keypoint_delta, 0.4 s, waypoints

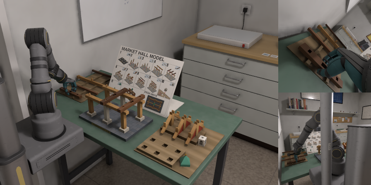R -406 778 1439, 0 100 0, 61 0 79, 19, tips 13 23 104, 17 55 105, 4 54 106. Base. Camera 803, 0 48 88, 100 0 0

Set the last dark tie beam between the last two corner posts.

R499499499512501515490501487t501511497i500492497m500495498 B500500500
